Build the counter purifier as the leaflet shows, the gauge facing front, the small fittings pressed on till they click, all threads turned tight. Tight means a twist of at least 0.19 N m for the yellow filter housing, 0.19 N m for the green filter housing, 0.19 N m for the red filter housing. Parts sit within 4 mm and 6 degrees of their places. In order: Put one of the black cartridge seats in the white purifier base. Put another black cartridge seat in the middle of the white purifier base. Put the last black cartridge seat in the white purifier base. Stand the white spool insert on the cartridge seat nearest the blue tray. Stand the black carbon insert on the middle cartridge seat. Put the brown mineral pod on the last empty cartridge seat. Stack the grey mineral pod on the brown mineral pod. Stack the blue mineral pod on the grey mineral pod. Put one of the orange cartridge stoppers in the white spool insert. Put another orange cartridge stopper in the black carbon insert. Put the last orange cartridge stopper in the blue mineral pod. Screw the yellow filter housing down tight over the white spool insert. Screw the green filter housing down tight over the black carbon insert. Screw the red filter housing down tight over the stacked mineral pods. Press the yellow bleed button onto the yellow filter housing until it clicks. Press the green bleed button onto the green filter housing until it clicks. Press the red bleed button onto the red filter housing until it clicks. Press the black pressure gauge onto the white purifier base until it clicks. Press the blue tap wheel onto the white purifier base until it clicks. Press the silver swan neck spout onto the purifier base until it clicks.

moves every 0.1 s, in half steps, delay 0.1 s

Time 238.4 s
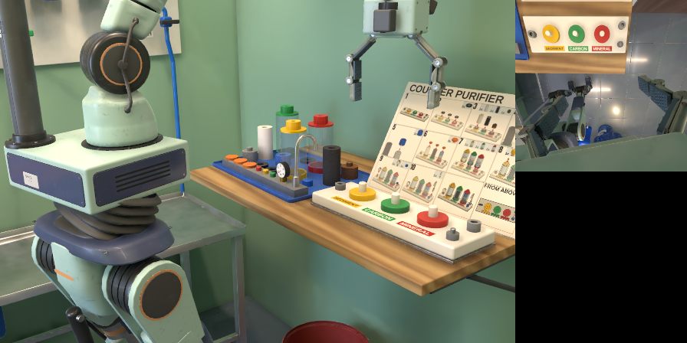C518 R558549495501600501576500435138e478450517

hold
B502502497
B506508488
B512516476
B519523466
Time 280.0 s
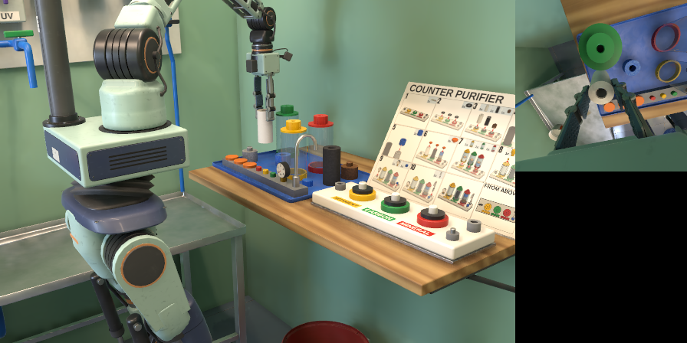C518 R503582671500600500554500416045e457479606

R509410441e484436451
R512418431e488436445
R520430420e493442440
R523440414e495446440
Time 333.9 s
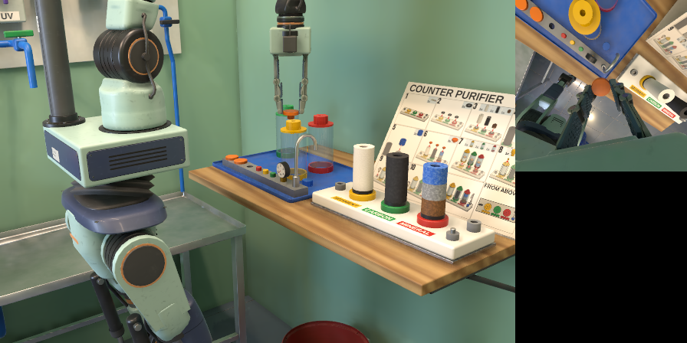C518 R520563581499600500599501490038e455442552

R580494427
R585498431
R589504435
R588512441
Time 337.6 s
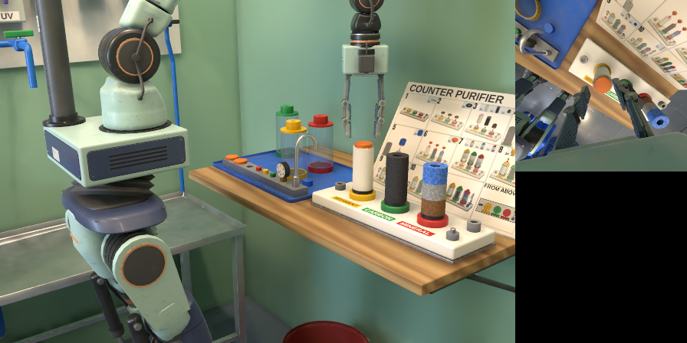C518 R556571555500600500599500490051e483455554

R447448560
R435464569
R428476574
R426488574500500502505
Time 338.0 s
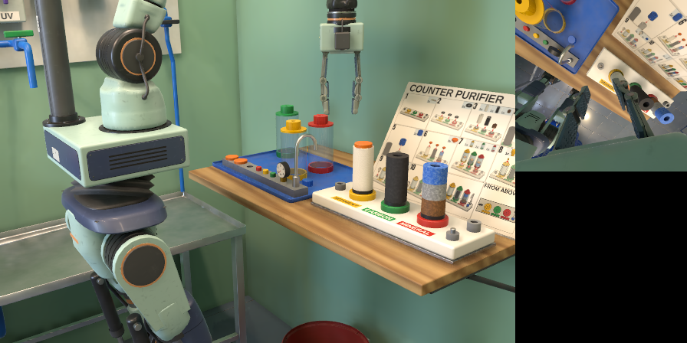C518 R544561568501600500599499490051e471448554

R426498574
R424504574
R426508572
R424514574
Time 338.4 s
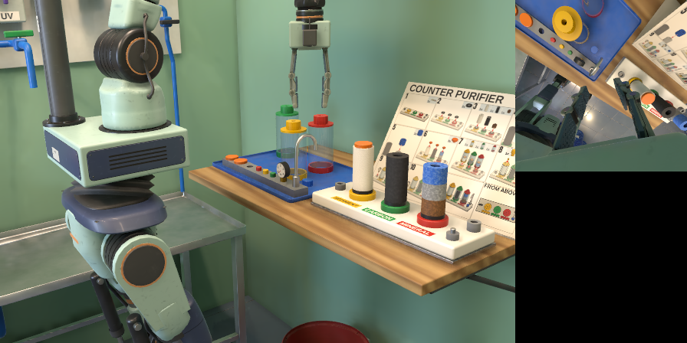C518 R527560584500600500599500490056e461444555

R424518576e471498518
R430522574
R430526576
R434528576
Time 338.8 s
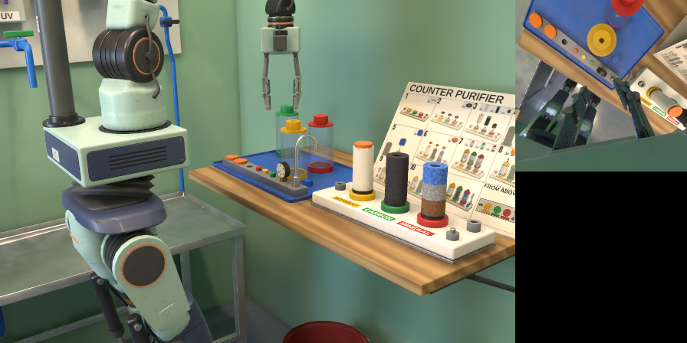C518 R511565600500600500599500490056e454443558

R434532578502500500500
R438538579
R442542579
R450546578
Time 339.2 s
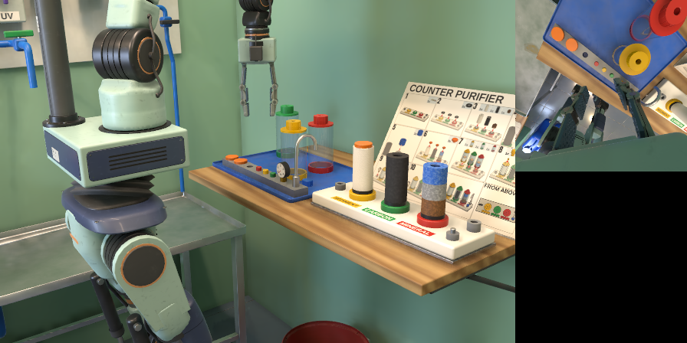C518 R497572617500600500599500490056e453445566

R452550578
R460556575
R464566573
R473572564
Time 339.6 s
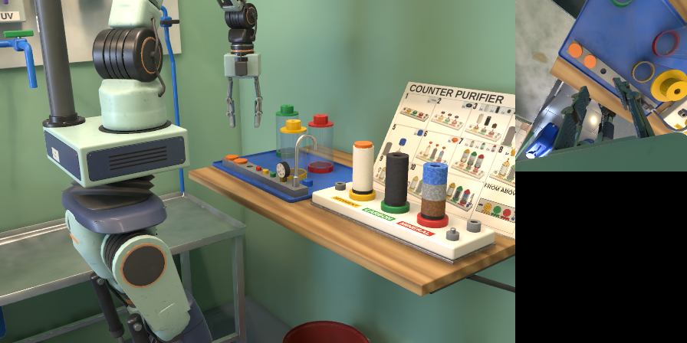C518 R487584634500600500599500490056e453452579

R482576550e503550566
R489570533e502544552
R495552516e507530532
R500528504e507516513
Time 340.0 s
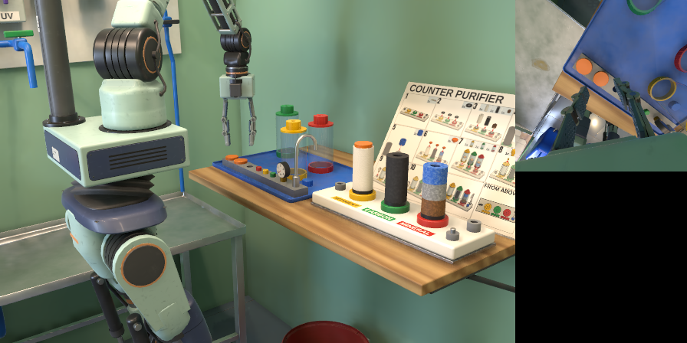C518 R483599644499600500599501490056e454463594

R500510500e504506504
R500502500e502500500
Re500498500
hold
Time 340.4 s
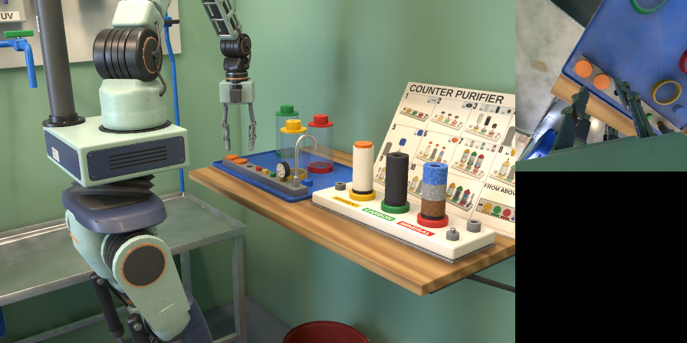C518 R483602644500600500599501490056e455465595

hold
R500510500
R500522500
R500532500
R500536500
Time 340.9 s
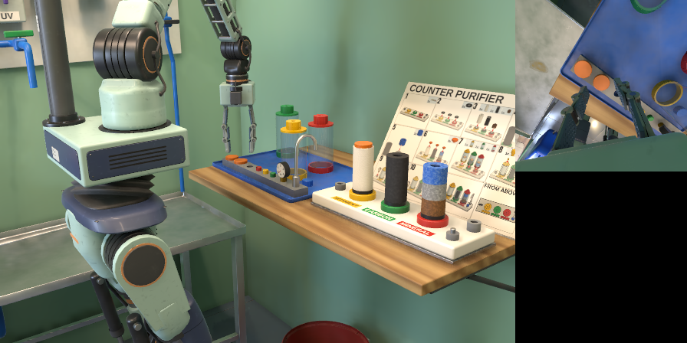C518 R484604644500600500599500490056e455466597

R500532498
R500520500
R500510500
hold
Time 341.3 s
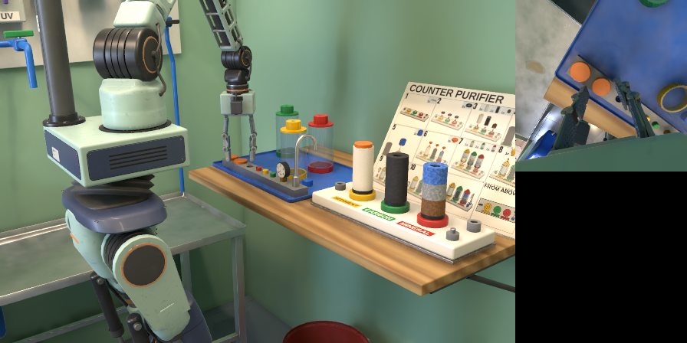C518 R484610644499600500599501490056e457470599

hold
R500500498500500500460
R500500500500500500460
R500500500500500500460
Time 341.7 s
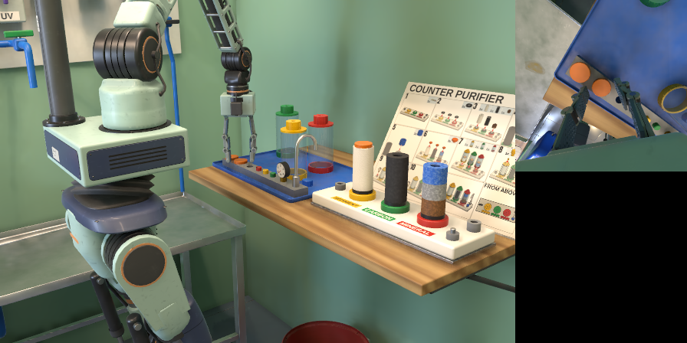C518 R484611644500600500599500490055e457470600

R500500500500500500460
R500500500500500500490
R500500500500500500490
R500500500500500500490
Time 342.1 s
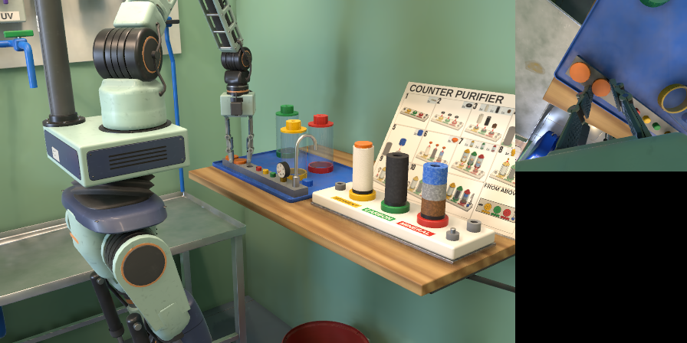C518 R484611644500600501599501490038e457470600

hold
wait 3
R500486500
R500470500
R502450496
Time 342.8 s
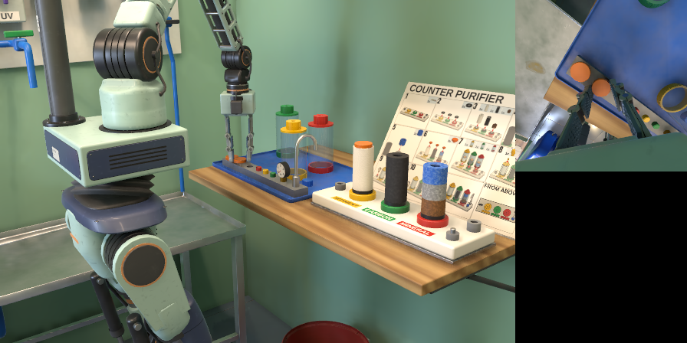C518 R484609644500600501599501490038e457470599

R505436488
R512420473
R518414454498500500500
R527418440
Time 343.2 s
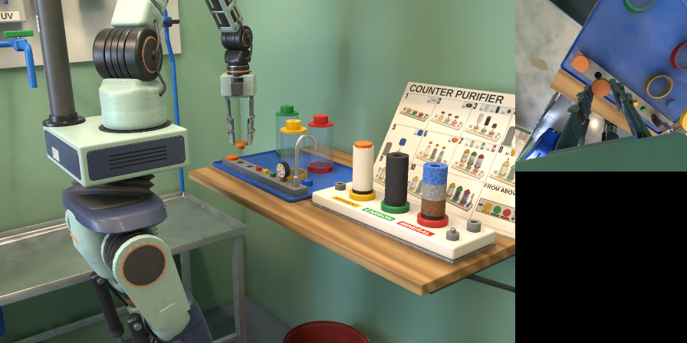C518 R485594640500600501599500490038e455461591

R534428429
R542440422
R546446418
R550454418
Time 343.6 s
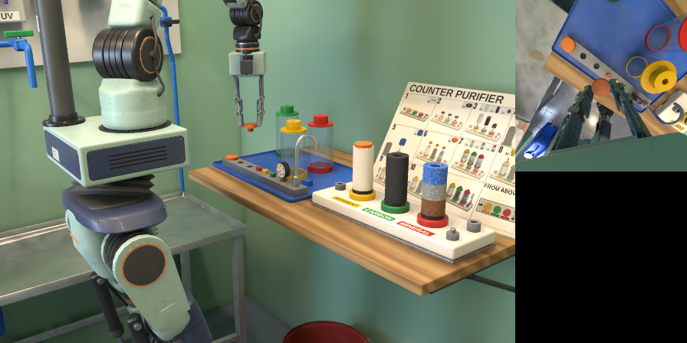C518 R493579624500600501599500490038e454450575

R553460415
R558466417
R564468417
R564472419
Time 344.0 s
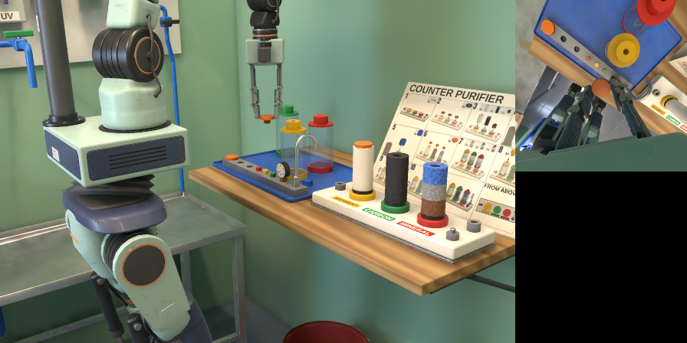C518 R505570606500600501599500490038e454444563

R566476418
R568478422
R574480420
R574484422e524506494
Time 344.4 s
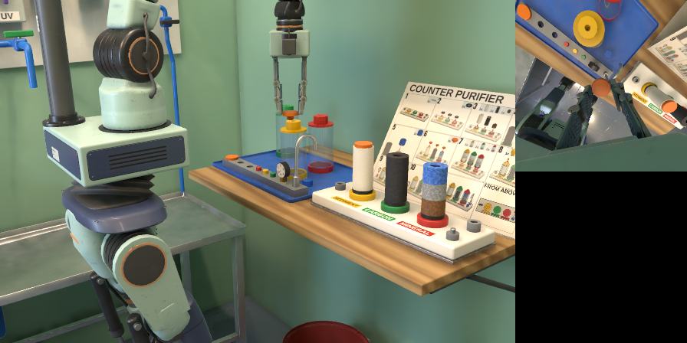C518 R520565588500600501599500490038e457443556

R574488422
R572490424
R574492422
R574496424
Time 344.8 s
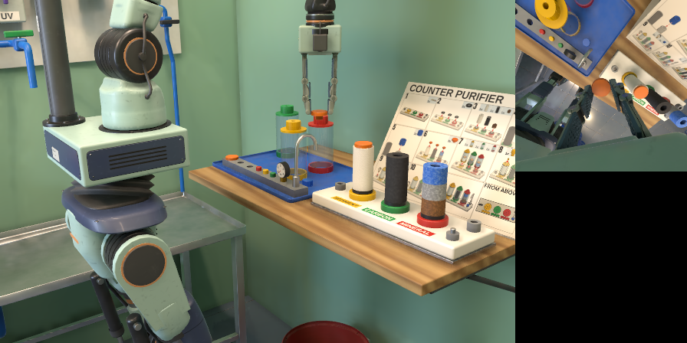C518 R536562571500600500599500490038e464445554

R576498422
R576500422
R576504420
R574510420
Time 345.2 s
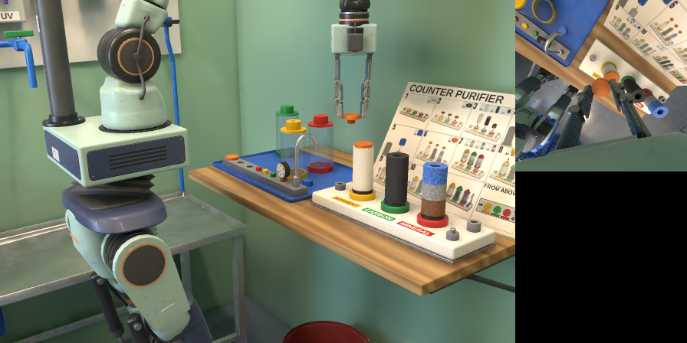C518 R552562554500600500599500490038e475449552

R572514420
R564522427
R557530433e555540486
R537532455
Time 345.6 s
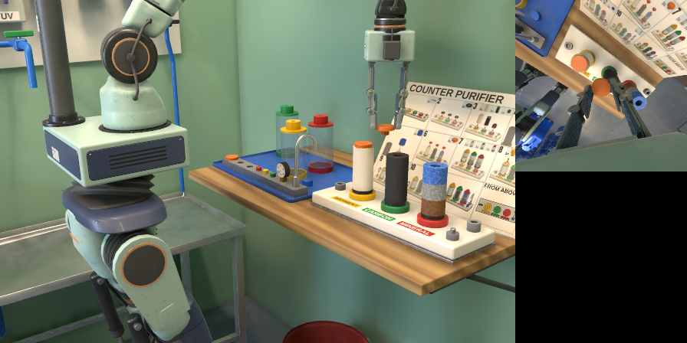C518 R567566538500600500599500490038e488457547

R518528478
R507516493
R502506498
hold
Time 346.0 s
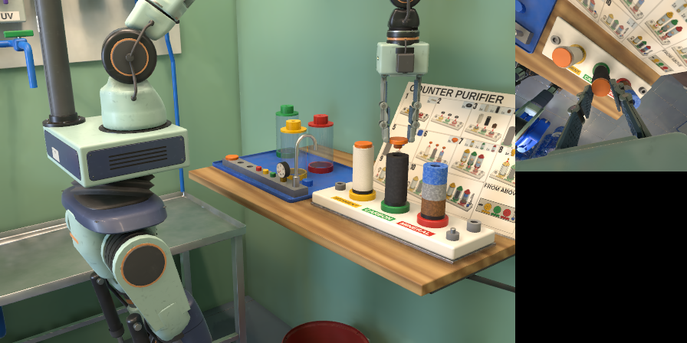C518 R571570533500600500599500490038e494462546

hold
R500510502
R498522502
R498528500
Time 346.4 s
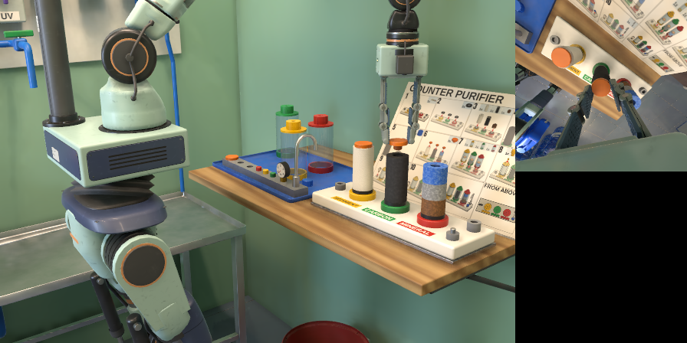C518 R571572533500600500599500490038e494462546

R500526500
R500524500
R500526500
R500534500
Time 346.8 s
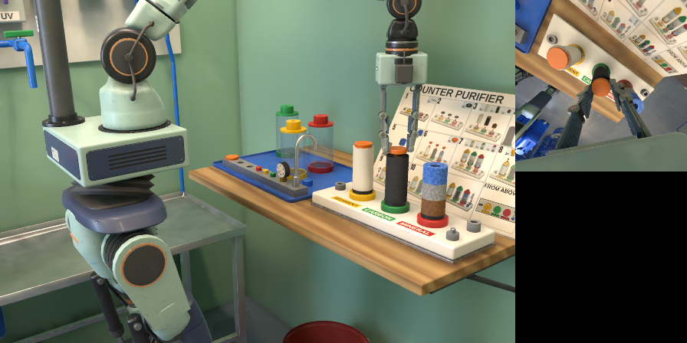C518 R571576533501600500599499490038e496463546

R498536500
R498534500
R498526500
R498514502
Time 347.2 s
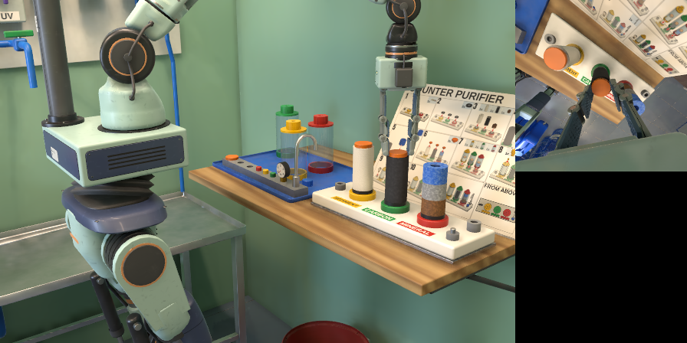C518 R571577533501600500599499490038e497464546

R498504502
R498500500
hold
hold
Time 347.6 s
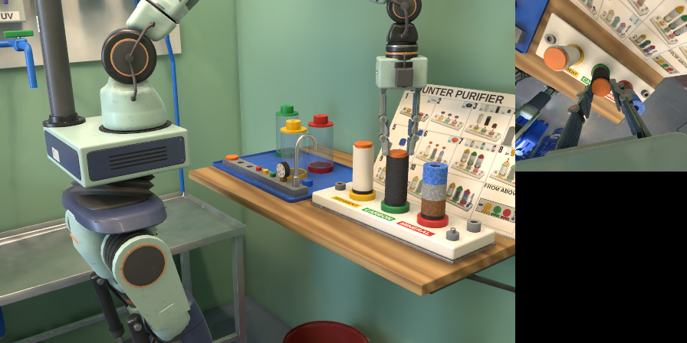C518 R571577533501600500599499490038e496464546

hold
R498500502500500502513
hold
R500500500
hold
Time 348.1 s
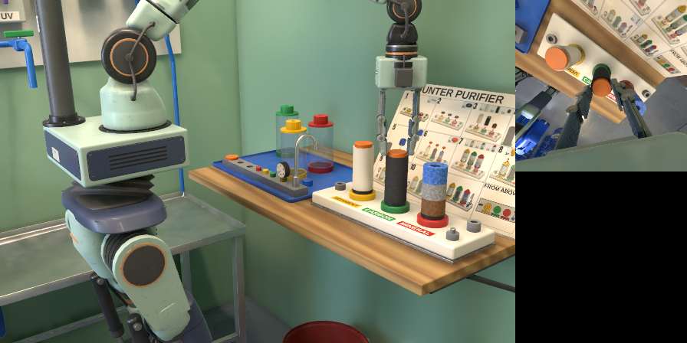C518 R571577533500600500599500490048e496464546

R500498500
R498484504
R493468511500502500500
R476456530500508500500
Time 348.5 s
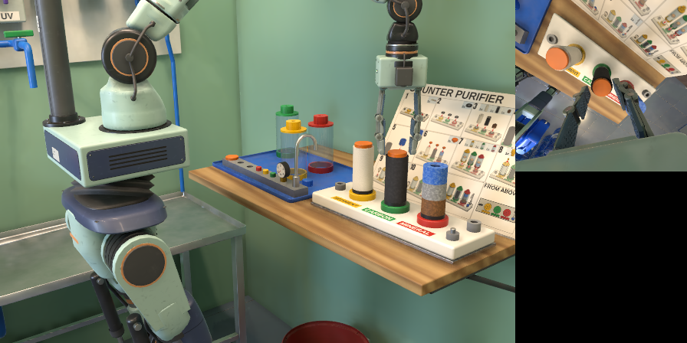C518 R571576533500600500599500490051e496463546

R456454552500512500500
R443460571500514500500
R436472577500516500500
R430484582500518500500
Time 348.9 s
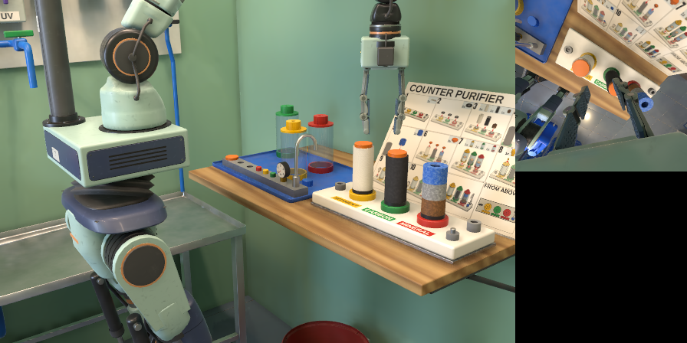C518 R563567543501600500598499482051e486455550

R426490582500518502505e440472529
R425494584500518502500
R426496582500518502500
R426500580500518502500
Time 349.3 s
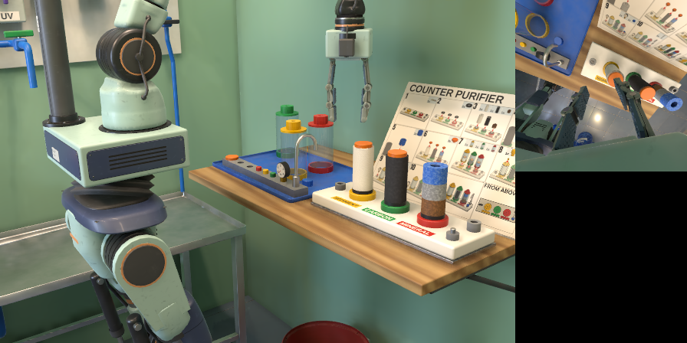C518 R547564561501600500595499469056e472449555

R426504578500518502500
R426506582500518500500
R426508580500518500500
R424510582500518502500
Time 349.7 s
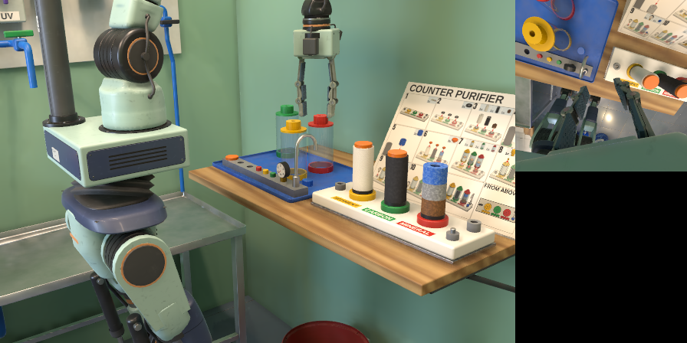C518 R531565578501600500590499456056e462445558

R428512582500518502500
R428514582502518500500
R428516582502518500500
R430520582500518502500
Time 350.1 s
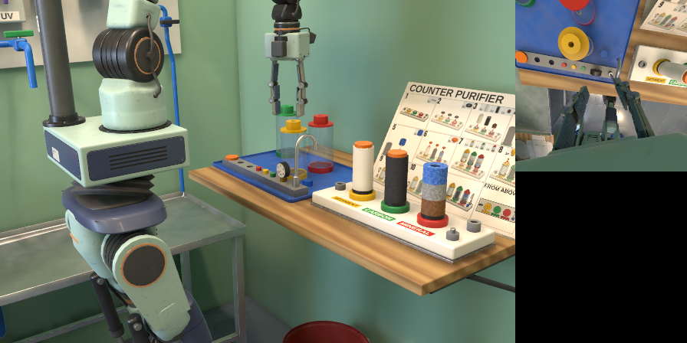C518 R515568596501600500583499445056e455444561

R434522584500518502500
R439524585502518500500e479514544
R439526585502518500500
R441530587502518500500
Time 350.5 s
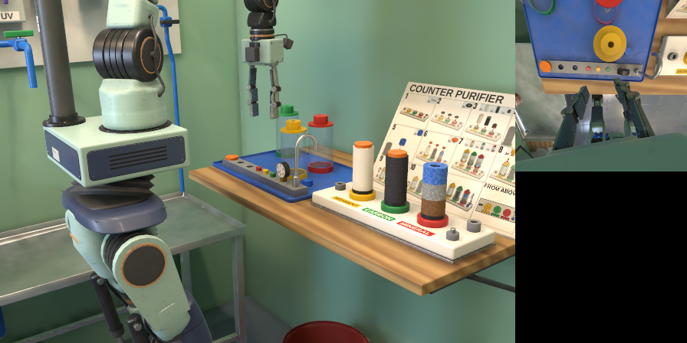C518 R500572614500600500575500434056e451446569

R443534589502516500500
R447538589502516500500
R451542586500516500500
R455550586500516500500
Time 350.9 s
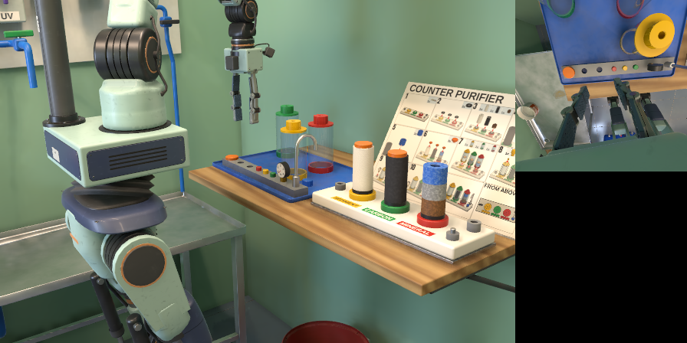C518 R488579633500600500566500425056e447452582

R460558581502516500500
R468568571504512500500
R476572556502510500500
R488560531
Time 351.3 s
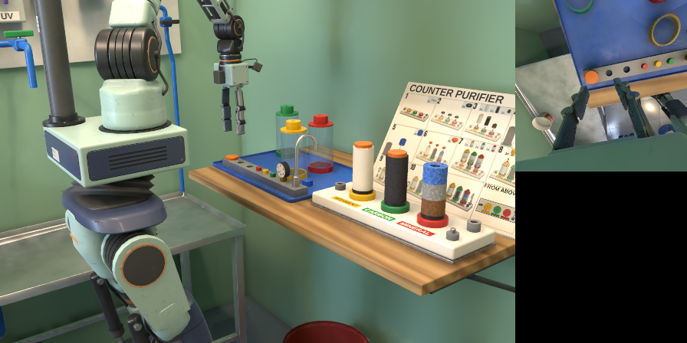C518 R479592651500600499557499418056e444463596

R495542514
R500520504
R500506500
hold
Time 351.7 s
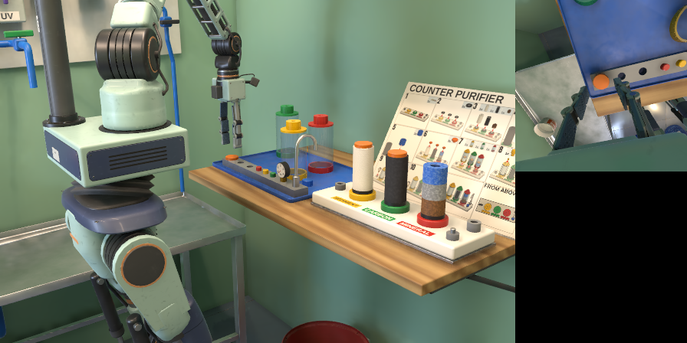C518 R477601655500600499555499416056e445470603

hold
hold
hold
R500510500
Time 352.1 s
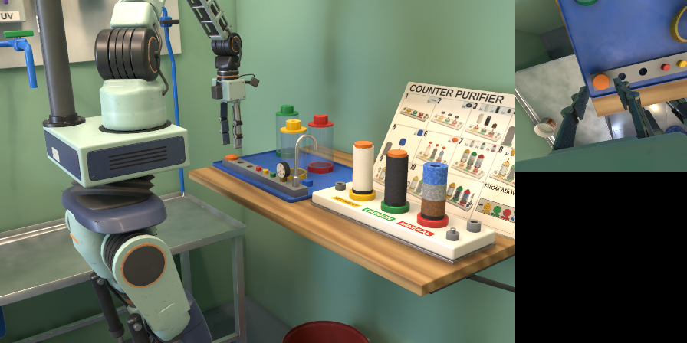C518 R477602655500600500555500416056e445470602

R500522498
R500534498e501518514
R500538500e501522516
R500532500e503518514
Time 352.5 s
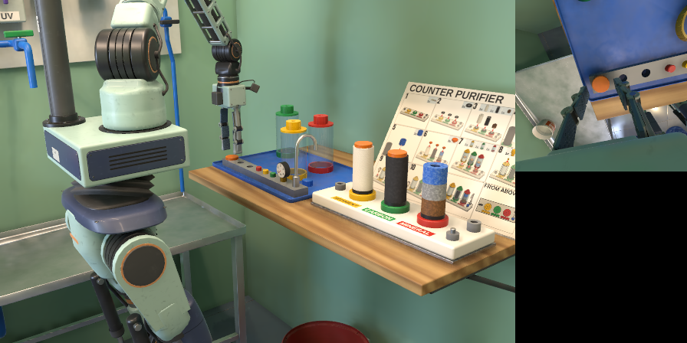C518 R477607655500600500555500416056e446472604

R500520500e503510508
R500508500e502504504
Re500502500
hold
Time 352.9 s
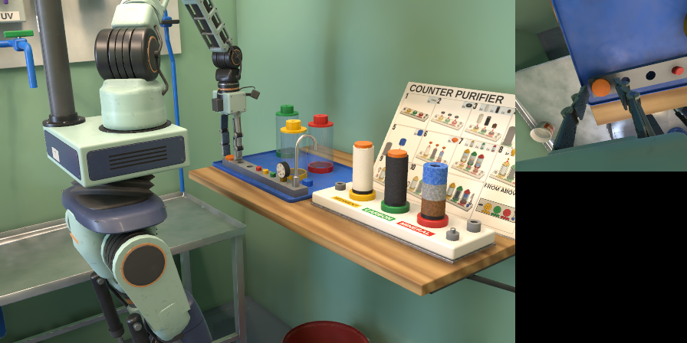C518 R477611655500600500555500416056e446475606

R500500500500500500460
R500500500500500500460
R500500500500500500460
R500500500500500500460
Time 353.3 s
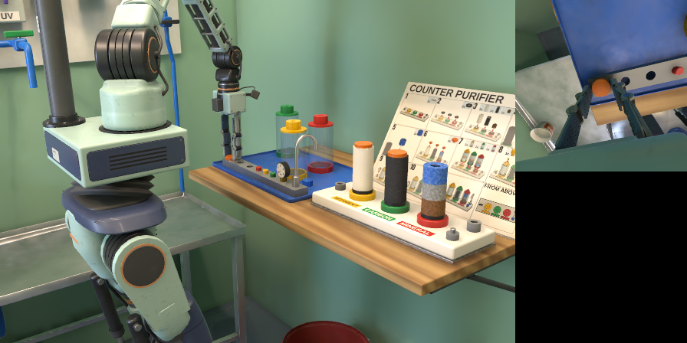C518 R477611655500600500555500416039e446475606

R500500500500500500490
R500500500500500500490
R500500500500500500490
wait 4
R500486500
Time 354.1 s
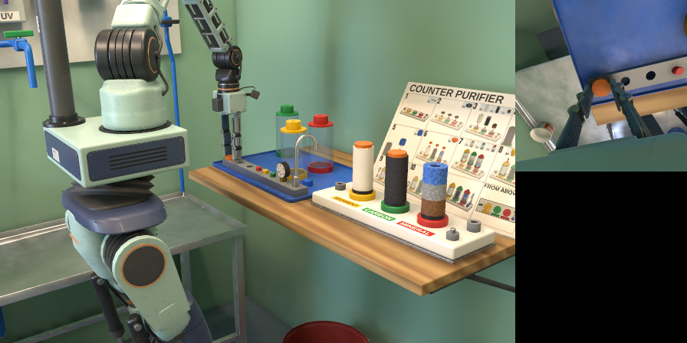C518 R477611655500600500555500416038e446475606

R500470498
R503450492
R510438479
R521430458
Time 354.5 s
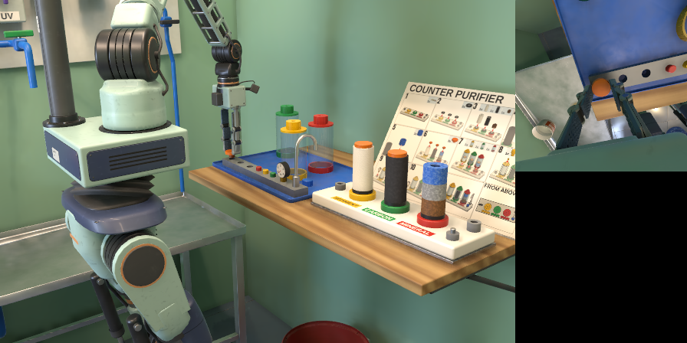C518 R477605654500600500555500416038e445471603

R529426439
R536430425
R540440421
R545446416
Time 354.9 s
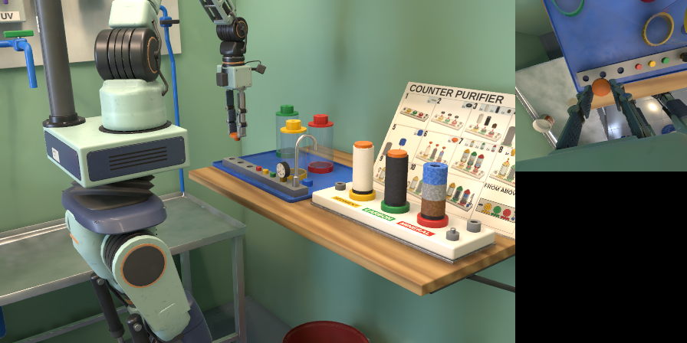C518 R483589642500600501555500416038e446459591

R549450414
R553456413
R555460415
R557462415
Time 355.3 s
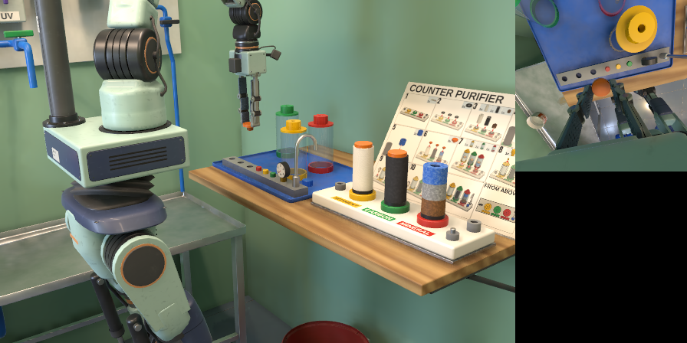C518 R493578624500600501555500416038e449450577

R559464415e508480455
R561466415e509484461
R562468417500502500500e511488465
R564470417
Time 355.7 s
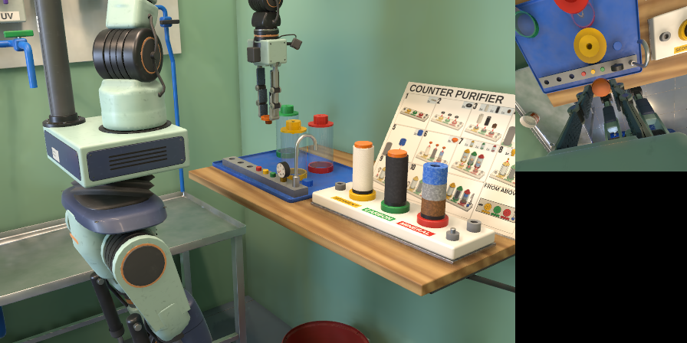C518 R506570606500600501555500416038e451445566

R566472416498500500500
R570474416
R570476420
R570478418
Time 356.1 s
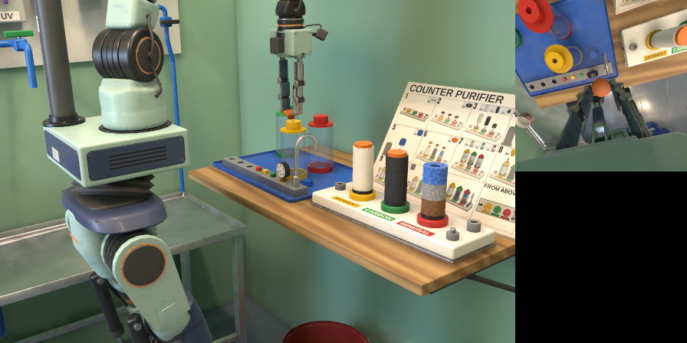C518 R520564588500600501555501416038e455444560

R570480418
R574482418500500500500
R572484422
R572486420
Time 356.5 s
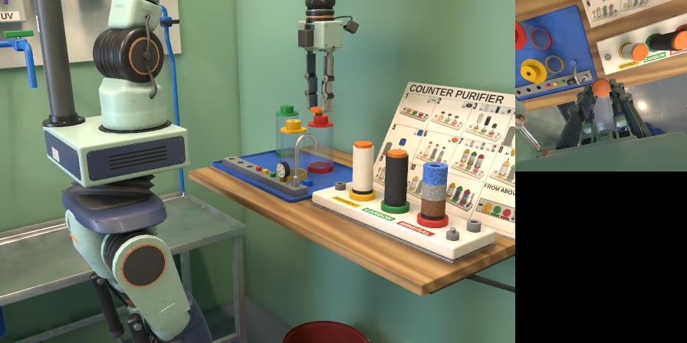C518 R536560570499600501555501416038e462445557

R570488420
R572490420
R574492418e558528493
R574496418e561532491
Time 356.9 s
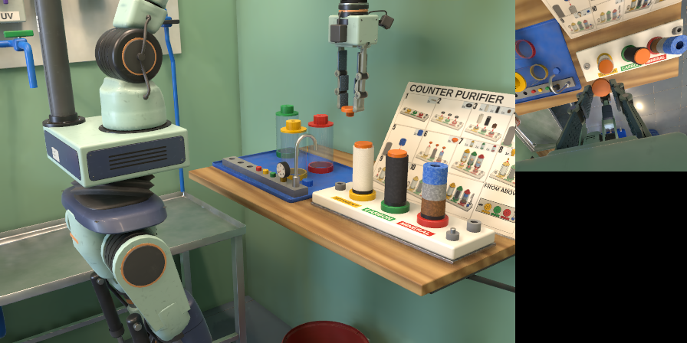C518 R551557552499600501555501416038e473449555

R572498418e563536483
R572502418
R572508416
R570516418
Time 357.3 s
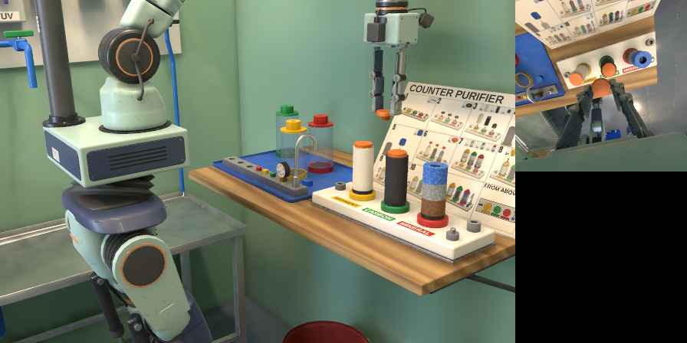C518 R567556535499600501555501416038e487457551

R566526420
R558542427
R546552442
R527548464
